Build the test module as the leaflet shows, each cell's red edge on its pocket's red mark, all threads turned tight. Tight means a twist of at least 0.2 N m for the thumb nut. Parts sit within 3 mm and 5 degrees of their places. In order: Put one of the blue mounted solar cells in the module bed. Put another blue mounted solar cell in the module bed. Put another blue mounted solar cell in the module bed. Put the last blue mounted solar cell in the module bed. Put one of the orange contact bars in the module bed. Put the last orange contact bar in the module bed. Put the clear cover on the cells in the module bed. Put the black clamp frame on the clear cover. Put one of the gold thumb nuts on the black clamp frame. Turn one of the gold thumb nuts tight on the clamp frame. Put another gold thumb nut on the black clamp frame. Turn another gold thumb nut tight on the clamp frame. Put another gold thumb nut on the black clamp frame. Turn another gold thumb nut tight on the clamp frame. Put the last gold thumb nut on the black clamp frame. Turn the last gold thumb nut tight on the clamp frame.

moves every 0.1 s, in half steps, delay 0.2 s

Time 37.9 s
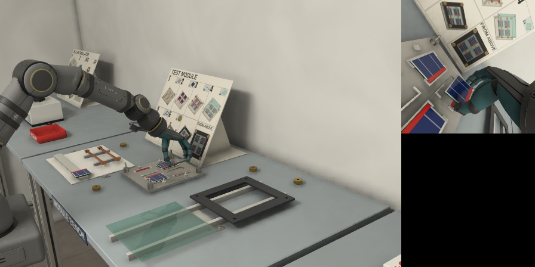C517 R471623588510598483584501554048t512509604i518569605m503570605e392542534

hold
Rt501507500
hold
hold
hold
hold
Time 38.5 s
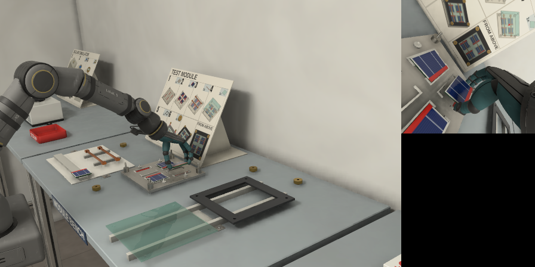C517 R471626588511598483584500554048t512509604i518569605m503570605e393543535

hold
R498500499
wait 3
R501508498500502500500
R504518498501504498500
R503524500
R503522500
R499514502
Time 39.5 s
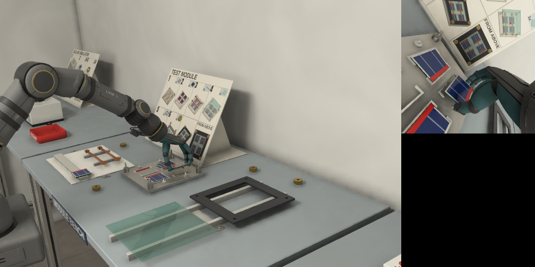C517 R471627588511598483584500554048t512509605i518570605m503570605e392543536

R498506503
hold
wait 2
Rt501503500i500498500m500499500
Rt501500500i501500500m501500500
Rt500499500i500501500m500501500
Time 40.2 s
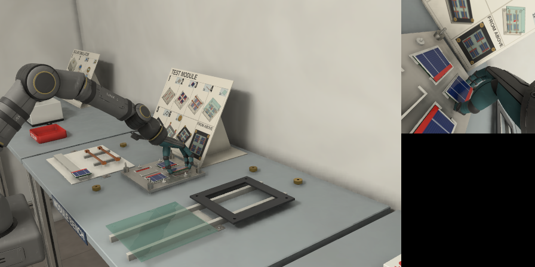C517 R471630588511598483585499553048t512509605i518570605m503570605e392544537

Rt500498500i500502500m500502500
Rt500498500i500502500m500503500
Rt500497500i500503500m500503500
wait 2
Rt501499500
hold
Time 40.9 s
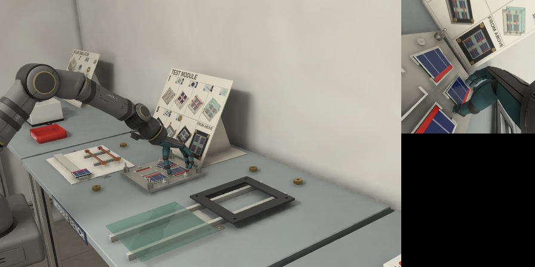C517 R471630589511598483585499553057t512505605i518574605m503574605e392544537

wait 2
R501488498
R501466498
R484446500502500501500
R453432504503500502500
R414438509506500505500
R376458515508500506500
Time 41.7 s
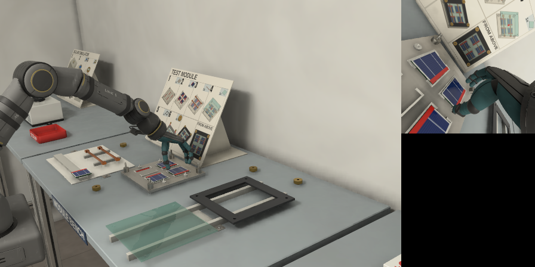C517 R470625589511598483585499553057t513504605i518574605m503574605e392543536

R352480516508500506500
R338494518509502507500
R333500519509502507500
R333502519509502507500
R333504519509500507500
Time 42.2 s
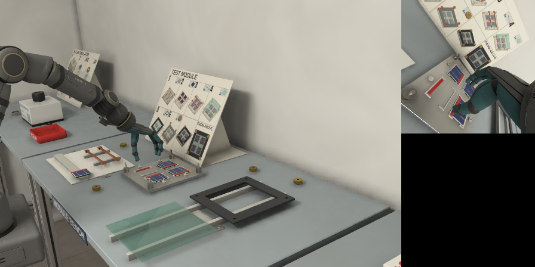C517 R444618592508599489585499553057t513504605i518574605m503574605e377532531

R335504523509500507500
R337504522511500509500
R342502523509500507500
R362506517509500507500
R393512507
